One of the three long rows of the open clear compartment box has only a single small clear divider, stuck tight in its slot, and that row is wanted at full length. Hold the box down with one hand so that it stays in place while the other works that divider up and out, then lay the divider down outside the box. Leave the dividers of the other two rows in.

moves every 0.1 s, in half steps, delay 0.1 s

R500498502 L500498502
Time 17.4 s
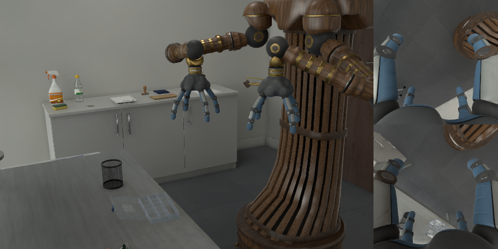C516 R508611686500600500541500409195t500390679i609500679m500609679r391500679e486553787 L582605618499600500459499591195t500610679i610500679m500390679r390500679e672577590

Rt500509504i495500502m500495502r505500502
Rt500544512i477502509m500477509r523501509
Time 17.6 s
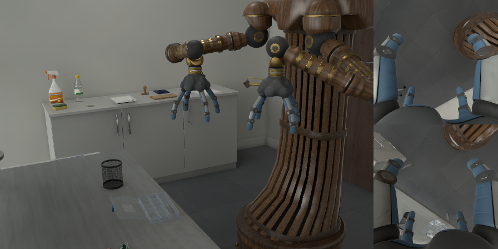C516 R508611686500600500541500409195t500391679i609500679m500609679r391500679e486553787 L581605618500600501459499591195t500610679i610500679m500390679r390500679e672577590

Rt500583508i450504512m499450512r550502512
Rt500609487i439505510m499439510r561503510 L503498504
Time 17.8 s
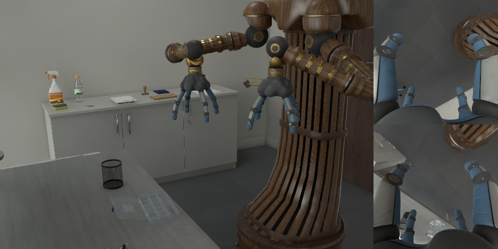C516 R508611686500600500541500409162t500416688i598501684m500598684r402500684e486553787 L581605618500600501459499591195t500610679i610500679m500390679r390500679e672577590

Rt500593472i443503503m499443503r557503503
Ri466502499m500466499r534502499
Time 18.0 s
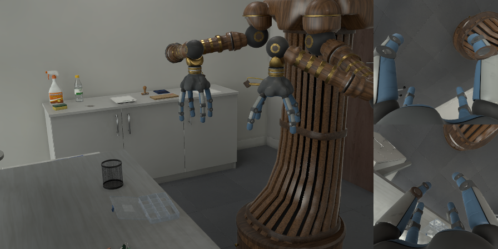C516 R508611686500600500541500409051t500489683i560504692m499560692r440502692e486553787 L582605618500600501459499591195t500610679i610500679m500390679r390500679e672577590

Rt500520487i488501499m500489499r511501499
Rt500506495i498500498m500500499r502500499
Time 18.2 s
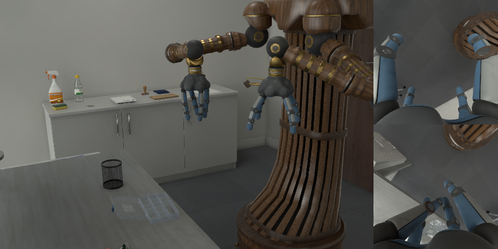C516 R508611686500600500541500409000t500523665i538505691m499538691r462504691e486553787 L582605618500600501459499591195t500610679i610500679m500390679r390500679e673577590

Rt500495504i489498489m500492490r509499490
Rt500486510i491496468m501491468r509497468
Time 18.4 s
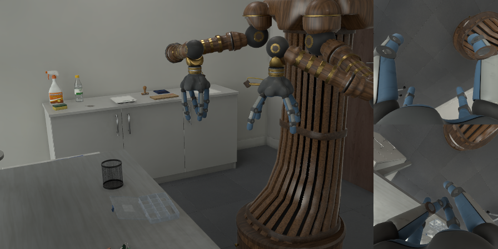C516 R508611686500600500541500409000t500525663i537505690m499538690r463504690e486553787 L582605618500600501459499591195t500610679i610500679m500390679r390500679e673577590

Rt500480513i495495450m501494449r506497449
Ri509497455m501505453r492497454
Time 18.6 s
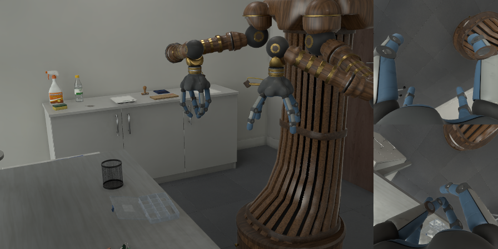C516 R508611686500600500541500409000t500521666i523502670m499531675r476502671e486553787 L582605618500600501459499591195t500610679i610500679m500390679r390500679e673577590

Rt500485509m501499469r489499473
Rt500492504m500504488
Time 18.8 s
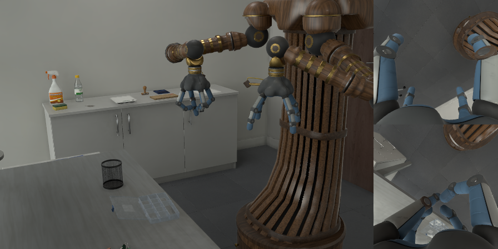C516 R508611686500600500541500409004t500506676i529500638m500530639r471500638e486553787 L582605618500600501459499591195t500610679i610500679m500390679r390500679e673577590

Ri504500497m500503496r496500497
hold
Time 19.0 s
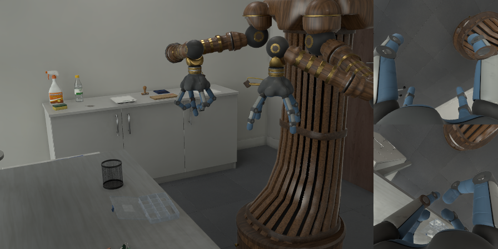C516 R508611686500600500541500409012t500501678i534500633m500533633r466500633e486553787 L582605618500600501459499591195t500610679i610500679m500390679r390500679e673577590

Li503500499r497500499
Li513500495r487500495
Li523500489r477500489
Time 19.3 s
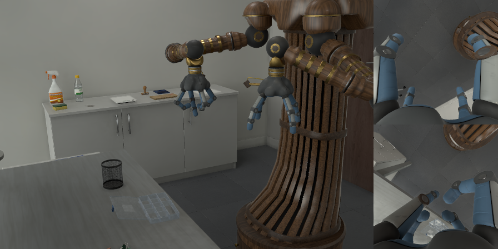C516 R508611686500600500541500409014t500500679i534500633m500534632r465500632e486553787 L582605618500600501459499591195t500610679i610500679m500390679r390500679e673577590

Li529500483r471500483
Li523500484r477500484
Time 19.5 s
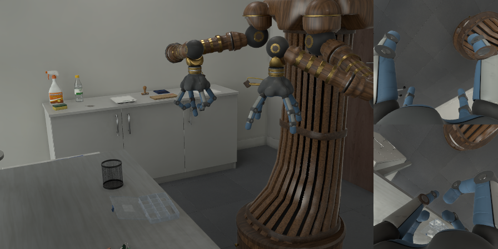C516 R508611686500600500541500409014t500500679i535500632m500534632r465500632e486553787 L582605618500600501459499591195t500610679i622500674m500390679r378500674e673577590

Lr486500489
Li507500494r493500494
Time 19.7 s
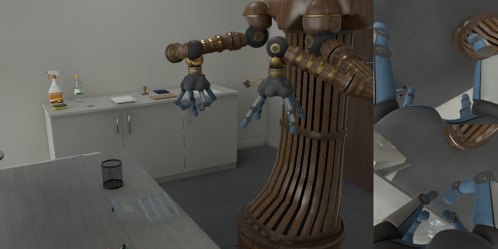C516 R508611686500600500541500409014t500500679i535500632m500534632r465500632e486553787 L582605618500600501459499591195t500610679i639500664m500390679r361500664e673577590

hold
hold
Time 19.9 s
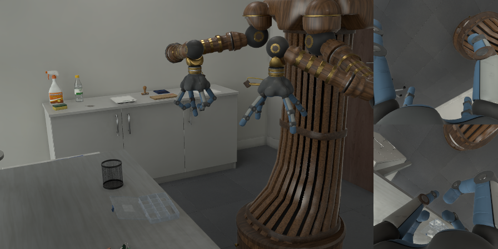C516 R508611686500600500541500409014t500500679i535500632m500534632r465500632e486553787 L582605618500600501459499591195t500610679i644500659m500390679r356500659e673577590

hold
L500500502
L502502502
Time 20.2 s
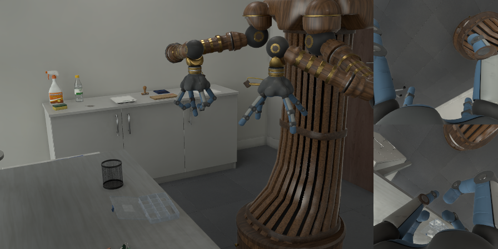C516 R508611686500600500541500409014t500500679i535500632m500534632r465500632e486553787 L582605618500600501459499591195t500610679i646500657m500390679r354500657e673578590

L504504501502500502500
L504508499
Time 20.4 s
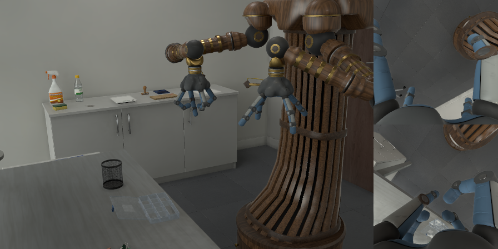C516 R508611686500600500541500409014t500500679i535500632m500534632r465500632e486553787 L582605618500600501459499591195t500610679i646500657m500390679r354500657e673578590

L504512497503498504500e508522513
L506514497503498504500e509532519
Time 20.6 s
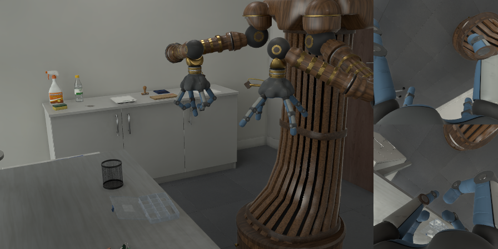C516 R508611686500600500541500409014t500500679i535500632m500534632r465500632e486553787 L582607617499600502459498591195t500610679i646500657m500390679r354500657e675580592

L508514497505498503500e512532520
L508518497505498503500e514530520
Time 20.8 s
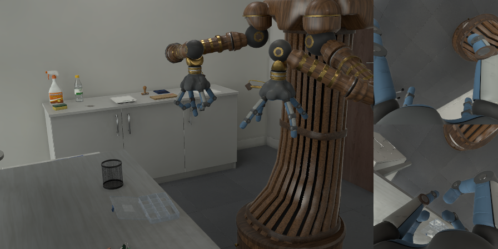C516 R508611686500600500541500409014t500500679i535500632m500534632r465500632e486553787 L582608617497600503458496591195t500610679i646500657m500390679r354500657e676582593

L507522495505498505500e516534523
L507522495505498505500e517538527
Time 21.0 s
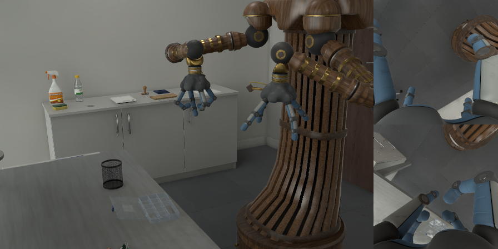C516 R508611686500600500541500409014t500500679i535500632m500534632r465500632e486553787 L583610616496600505457494590195t500610679i646500657m500390679r354500657e678586595

L507524495505498505500e518540531
L507528495505498507500e519544537
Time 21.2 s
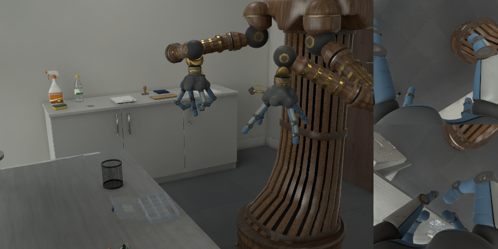C516 R508611686500600500541500409014t500500679i535500632m500534632r465500632e486553787 L584613615494600507457491590195t500610679i646500657m500390679r354500657e680590599

L509528494505498507500e519548539
L509530494506498509500e518548543
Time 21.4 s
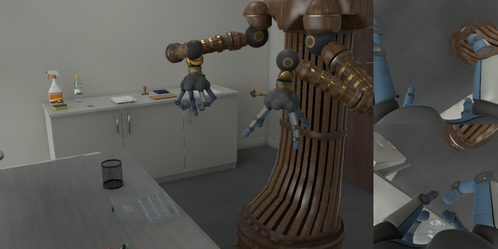C516 R508611686500600500541500409014t500500679i535500632m500534632r465500632e486553787 L584616614491599510457487589195t500610679i646500657m500390679r354500657e682595603

L508532497506498509500e516550546
L507532495504496509500e513550550
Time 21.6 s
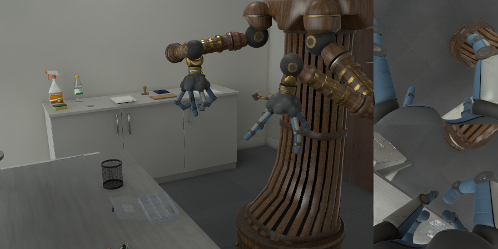C516 R508611686500600500541500409014t500500679i535500632m500534632r465500632e486553787 L585620614488599512457484589195t500610679i646500657m500390679r354500657e685600608

L505532495504496509500e510550553
L506532497504496509500e506552558
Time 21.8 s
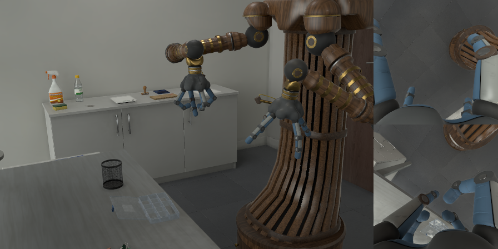C516 R508611686500600500541500409014t500500679i535500632m500534632r465500632e486553787 L586624613484598514456480588195t500610679i646500657m500390679r354500657e687606614

L506534497504496511500e503552560
L503534495504496511500e499552561
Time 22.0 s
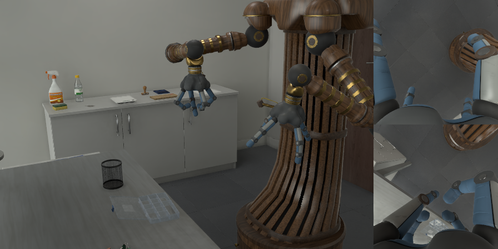C516 R508611686500600500541500409014t500500679i535500632m500534632r465500632e486553787 L586627612480597516456477587195t500610679i646500657m500390679r354500657e688612620

L501534496502496512500e493550562
L499532496502496512500e489548565
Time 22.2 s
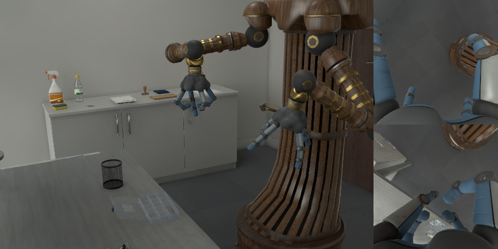C516 R508611686500600500541500409014t500500679i535500632m500534632r465500632e486553787 L586632611474595518456472585195t500610679i646500657m500390679r354500657e688621631

L497530496502496512500e486548566
L495530497500496512500e479546565
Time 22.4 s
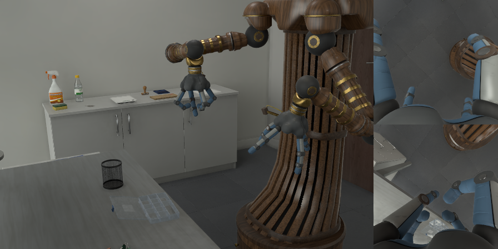C516 R508611686500600500541500409014t500500679i535500632m500534632r465500632e486553787 L586635611471594518456470584195t500610679i646500657m500390679r354500657e687623635

L495528495500496512500e475544565
L493526493498496513500e469542565
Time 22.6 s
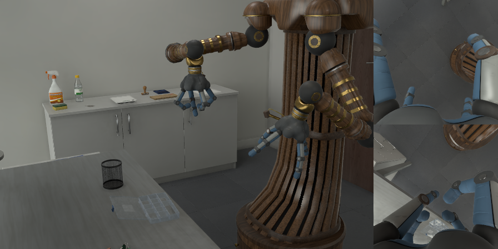C516 R508611686500600500541500409014t500500679i535500632m500534632r465500632e486553787 L585640610464592518456467584195t500610679i646500657m500390679r354500657e684631647

L491524494498496513500e465540563
L488522492498494513500e460536560
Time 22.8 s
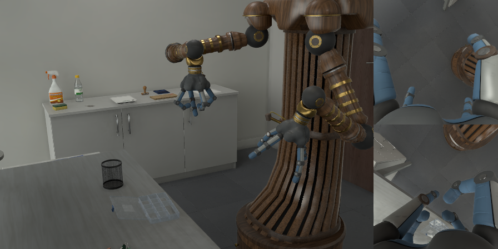C516 R508611686500600500541500409014t500500679i535500632m500534632r465500632e486553787 L583643609459590517457464583195t500610679i646500657m500390679r354500657e680635654

L486518490496494513500e455532557
L484516491496496513500e451530554
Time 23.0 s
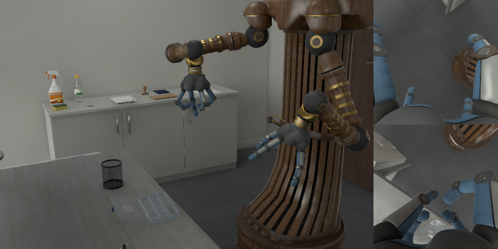C516 R508611686500600500541500409014t500500679i535500632m500534632r465500632e486553787 L582645608454588516457463582195t500610679i646500657m500390679r354500657e675639661

L484514489496496513500e448526550
L483510485494494511500e445522547
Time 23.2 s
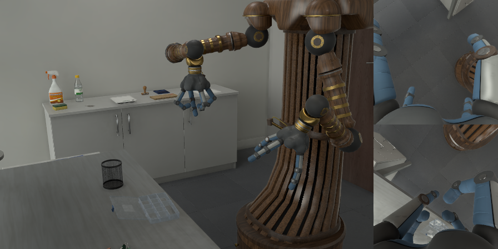C516 R508611686500600500541500409014t500500679i535500632m500534632r465500632e486553787 L580646607451586515458462582195t500610679i646500657m500390679r354500657e672641664

L483508483494494511500e442518541
L483506483494496511500e442516537
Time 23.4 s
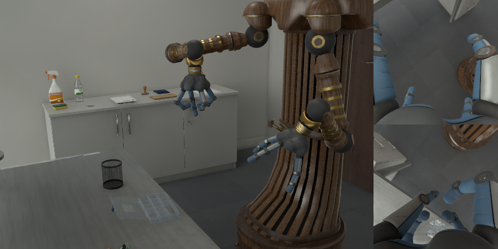C516 R508611686500600500541500409014t500500679i535500632m500534632r465500632e486553786 L577648604445583511458461582195t500610679i646500657m500390679r354500657e663644672

L482502481492496510500e439514533
L482498481492494510500e438510530
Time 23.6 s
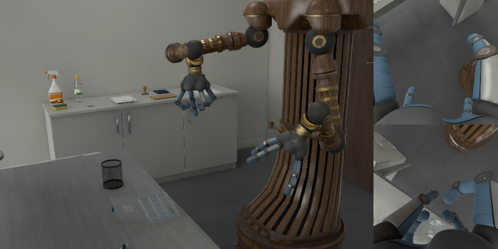C516 R508611686500600500541500409014t500500679i535500632m500534632r465500632e486553786 L576648602442581510459461582195t500610679i646500657m500390679r354500657e660645674

L482498479492494510500e440508525
L484496477492496510500e438504519
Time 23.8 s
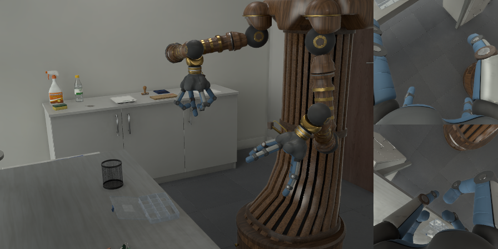C516 R508611686500600500541500409014t500500679i535500632m500534632r465500632e486553786 L573648600439579506459461583195t500610679i646500657m500390679r354500657e653646677

L484492477491496508500e440502515
L486490476491494508500e441500513
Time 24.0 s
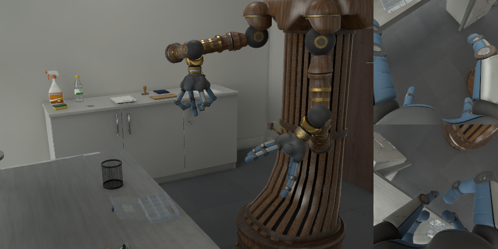C516 R508611686500600500541500409014t500500679i535500632m500534632r465500632e486553786 L571648596436577503459462583195t500610679i646500657m500390679r354500657e646647679

L487490476491494508500e443498510
L487488476491496506500e446496506
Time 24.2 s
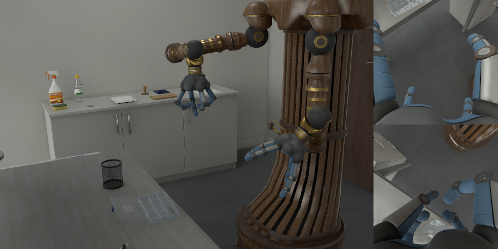C516 R508611686500600500541500409014t500500679i535500632m500534632r465500632e486553786 L570647593434575500459464583195t500610679i646500657m500390679r354500657e640647681

L487488476493496505500
L491488475493496505500
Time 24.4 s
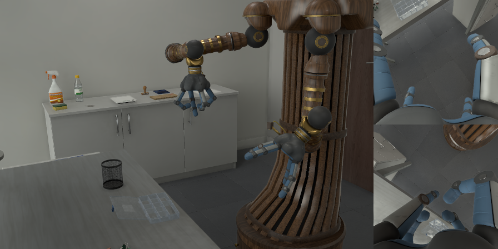C516 R508611686500600500541500409014t500500679i535500632m500534632r465500632e486553786 L568646590432573496458465584195t500610679i646500657m500390679r354500657e634646681

L492488479493496505500e460494501
L494486481492496503500
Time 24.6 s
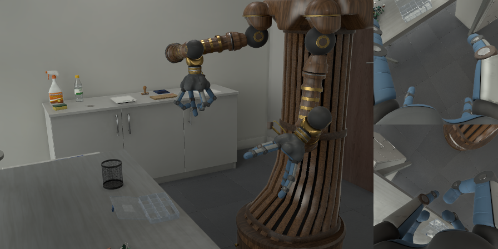C516 R508611686500600500541500409014t500500679i535500632m500534632r465500632e486553786 L567645587430571494458466584195t500610679i646500657m500390679r354500657e629646681

L494486481492496503500
L495488483494498503500e469494498
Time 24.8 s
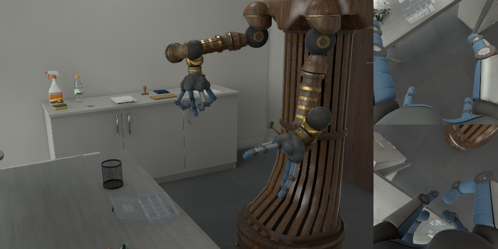C516 R508611686500600500541500409014t500500679i535500632m500534632r465500632e486553786 L566644585429570491457468585195t500610679i646500657m500390679r354500657e625645681

L496490487494498503500e469492498
L498490488
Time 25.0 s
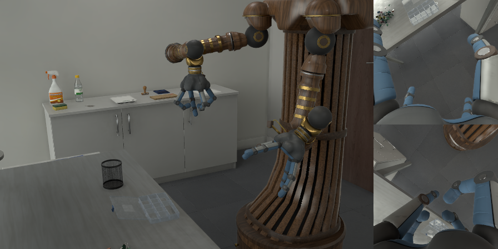C516 R508611686500600500541500409014t500500679i535500632m500534632r465500632e486553786 L565643582428569489457469585195t500610679i646500657m500390679r354500657e622644681

L499492492496498501500
L499494494
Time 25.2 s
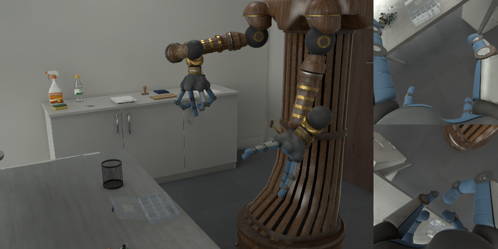C516 R508611686500600500541500409014t500500679i535500632m500534632r465500632e486553786 L565641581428568487457470585195t500610679i646500657m500390679r354500657e619644680

L502496498
L502496500
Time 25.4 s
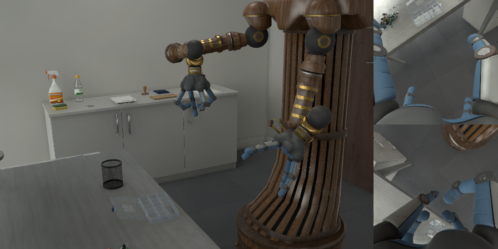C516 R508611686500600500541500409014t500500679i535500632m500534632r465500632e486553786 L564641580428568487457471585195t500610679i646500657m500390679r354500657e619644680

hold
hold
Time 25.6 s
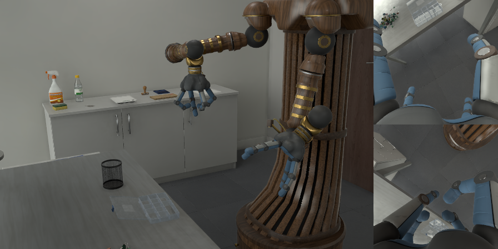C516 R508611686500600500541500409014t500500679i535500632m500534632r465500632e486553786 L565641580428568486456471585195t500610679i646500657m500390679r354500657e618643680

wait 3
L501496504
hold
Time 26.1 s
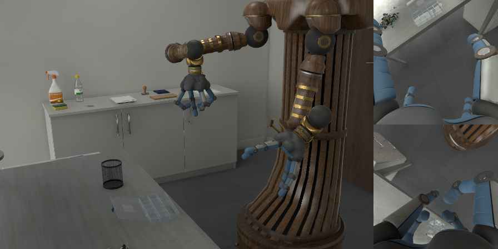C516 R508611686500600500541500409014t500500679i535500632m500534632r465500632e486553786 L565641580428568486456471585195t500610679i646500657m500390679r354500657e618643680

hold
Lt500499500m500501500
R500498500498504500500 L498496502t500494500m500506500
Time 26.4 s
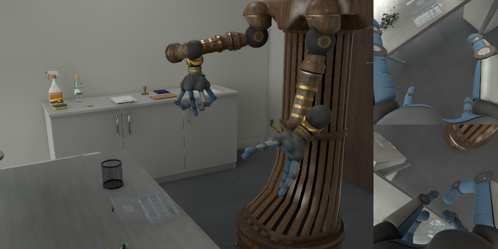C516 R508611686500600500541500409014t500500679i535500632m500534632r465500632e486553786 L565641580428568486456471585195t500610679i646500657m500390679r354500657e618643680

R497498496496512501500 L494496503t500488500m500512500
R494500489496520501500 L488494502500502498500t500489500m500512500
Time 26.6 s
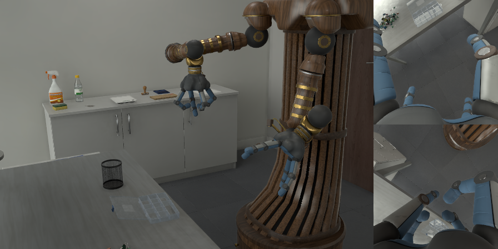C516 R508611685500600499539499408014t500500679i535500632m500534632r465500632e486554787 L564640580428568486456471585192t500606679i646500657m500394679r354500657e618643680

R491500481494526501500 L480490500501504496500t500491500m500511500
R486498476492530499500 L473488499503504495500t500494500m500511500
